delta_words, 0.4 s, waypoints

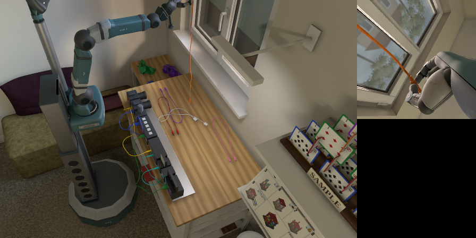R 101 646 1394, 92 -33 -22, 5 -44 90, 0, tips 20 35 107, 19 55 108, 6 45 63. Base. Camera 2351, 3 75 66, 100 -4 0

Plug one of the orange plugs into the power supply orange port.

R right 0 tipaway 0 close 1t501510496i502490494m500500500 B500500500
